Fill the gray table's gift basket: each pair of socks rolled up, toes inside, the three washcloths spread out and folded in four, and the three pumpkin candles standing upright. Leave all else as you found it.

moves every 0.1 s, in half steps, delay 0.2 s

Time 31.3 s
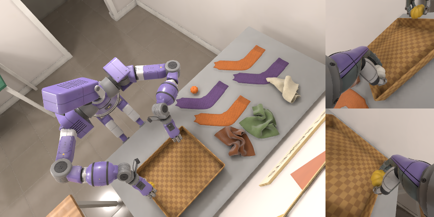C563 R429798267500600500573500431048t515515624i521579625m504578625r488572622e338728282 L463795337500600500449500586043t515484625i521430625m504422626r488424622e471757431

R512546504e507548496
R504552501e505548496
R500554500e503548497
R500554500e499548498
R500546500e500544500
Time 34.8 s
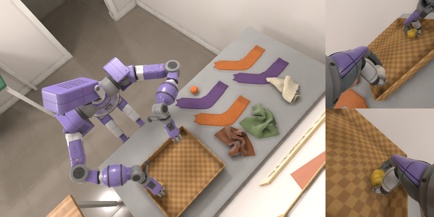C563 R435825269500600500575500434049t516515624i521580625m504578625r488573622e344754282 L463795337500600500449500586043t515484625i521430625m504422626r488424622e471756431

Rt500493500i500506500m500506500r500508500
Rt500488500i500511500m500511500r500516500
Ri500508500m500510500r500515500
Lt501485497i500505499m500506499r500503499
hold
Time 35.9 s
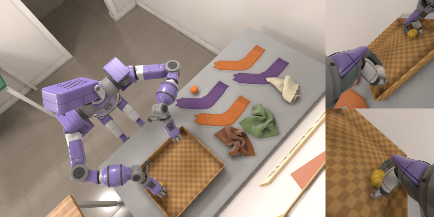C563 R435825269500600500575500434074t516502624i522591625m504592625r488592622e344754282 L463795337500600500449500586043t517484624i521429625m504422626r487424621e471756431

R501450502e501444497
R501436502e499438498
R497432499
R491432497 L496498495
R479440494500502500500 L491498492
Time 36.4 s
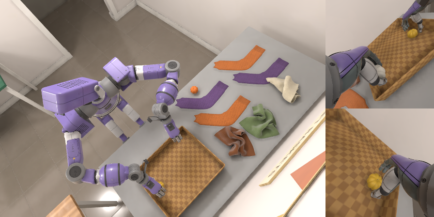C563 R435815269501600500575500434074t516502624i522591625m504592625r488592622e344745282 L463795337500600500449500586043t516484624i521429625m504422626r487424621e471756431

R464448493 L485500486
R451458491501502502500 L482502483500502500500
R439468487501502502500 L478502478
R432474487500504500500 L477500476t498486498i500506499
R430476488e429498496 L475500475
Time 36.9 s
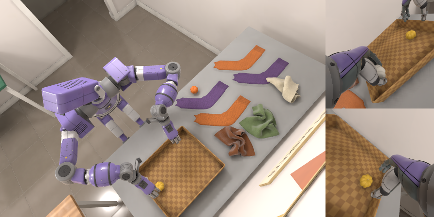C563 R428800267500600500574500433075t516502624i522591625m504592625r488592622e335736280 L461795335500600500449500586043t516484624i521429625m504422626r487424621e471757428

R428474486501502502500 L475500475500502500500
R430476486501502502500 L475502475
R430476486 L475502475500502500500
R430476488500504500500 L475502475
R430476488 L475500475500502500500
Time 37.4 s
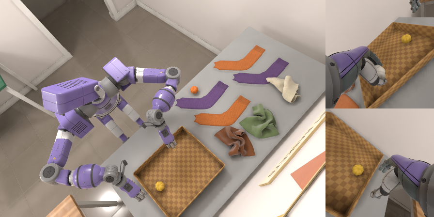C563 R410793264500600499573499431075t516502624i522591625m504592625r488592622e317734280 L454795328500600500450500587043t515484624i521430625m504422626r487424621e471758419

R430474486501504502500 L475500475
R430476486 L475500475499502498500
R430476486501502502500 L475502475
R428476486500502500500 L472500474500502500500e495496466
R430474488502504499500 L475500475
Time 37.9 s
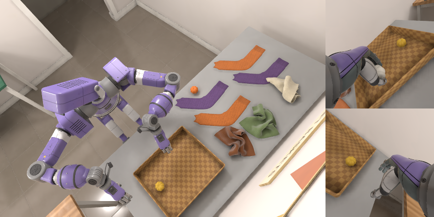C563 R392787260500600499571499429075t516502624i522591625m504592625r488592622e299734284 L448795322500600500451500587043t515484624i521430625m504422626r487424621e469760410

R432474487 L475500477
R439478489501502502500 L478500478
R446482489501502502500 L481502481500502500500
R461486492 L487500486
R475492496 L490500491
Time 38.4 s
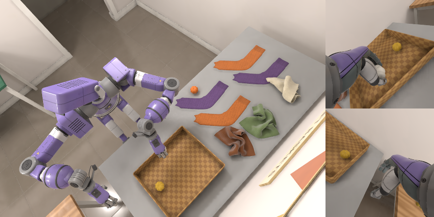C563 R373780257500600500569500427075t516502624i522591625m504592625r488592622e281738292 L441796315500600500452500588043t515484624i521430625m504422626r487424621e467760401

R489496498
hold
hold
hold
L494500494
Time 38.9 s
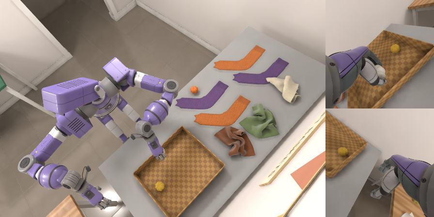C563 R368778256500600500569500427075t516502624i522591625m504592625r488592622e279739293 L439796313500600500453500588043t515484624i521430625m504422626r487424621e467760399

L489502485
L480504471
L472504461
L464506449
L460506444e469500439
L457506441e467496439
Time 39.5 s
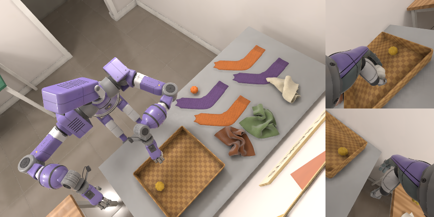C563 R368778256500600500568500427075t516502624i522591625m504592625r488592622e279739293 L435797308500600500453499588043t515484624i521430625m504422626r487424621e464761393

L456506439497500499500e463496441
L457508441t500485498r501503500
L459508442
L464514449
L471520457
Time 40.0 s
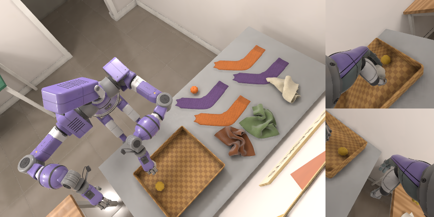C563 R368778256500600500568500427075t516502624i522591625m504592625r488592622e279739293 L425798293500600500453500588043t515484624i521430625m504422626r487424621e455761377

L480530471
L488538483
L493544492
L499548498e497520503
L500552500e497520505
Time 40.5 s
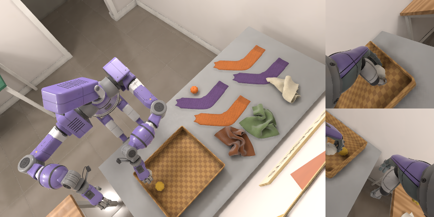C563 R368779256500600500568500427075t516502624i522591625m504592625r488592622e279739293 L418805283500600500453500588043t515484624i521430625m504422626r488424622e447764369

L500550500
L500546500
L500538500
L500528500
L500518500
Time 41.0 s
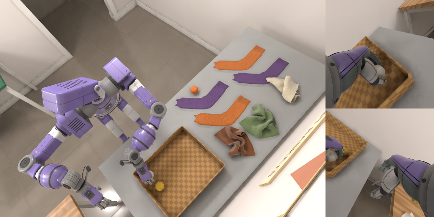C563 R368778256500600500568500427075t516502624i522591625m504592625r488592622e279739293 L418818282500600500453500588043t515484624i521430625m504422626r488424622e445770370

L500510500
hold
Lt501485498
hold
hold
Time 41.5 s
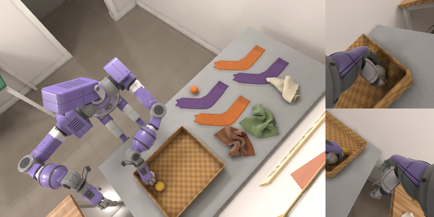C563 R368779256500600500568500427075t516502624i522591625m504592625r488592622e279739293 L418822282500600500453500588043t515484624i521430625m504422626r488424622e444772370

L500500500
L500502500
L500506500
L498506501
L499506503
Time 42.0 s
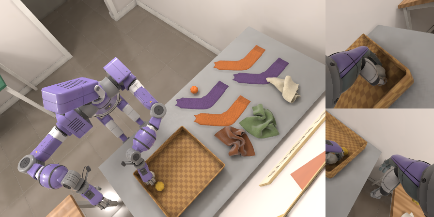C563 R368779256500600500568500427075t516502624i522591625m504592625r488592622e279739293 L418823282500600500453501588043t516484624i521430625m504422626r488424622e444772370

L501506502
L502508499501500502500
L500508500
L500500500500500500500
hold
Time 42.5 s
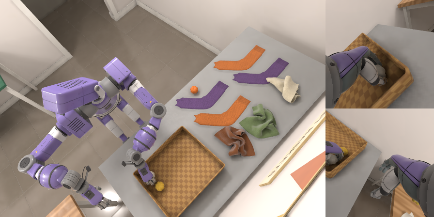C563 R368778256500600500568500427075t516502624i522591625m504592625r488592622e279739293 L418824282500600500453500588042t516484624i521430625m504423626r488424622e444773371

hold
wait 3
Lt499490498i499504499m500505499
Lt500496500i500501500m500502500r500501500
Lt500501500i500499500m500499500r500499500
Lt500501500i500498500m500498500r500498500
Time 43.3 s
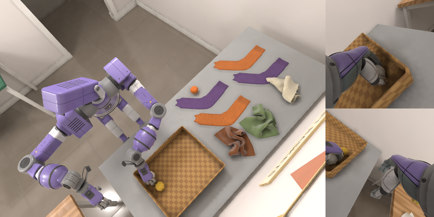C563 R368779256500600500568500427075t516502624i522591625m504592625r488592622e279739293 L418824283500600500453500588043t516484624i521430625m504423626r488424622e444773371

Lt500501500i500498500m500498500r500498500
Lt500502500i500497500m500497500r500497500
Lt500505500i500493500m500495500r500495500
Lt499510500i500486500m500490500r500490500
Lt499510500i500484500m500490500r500489500
Li500489500m500494499
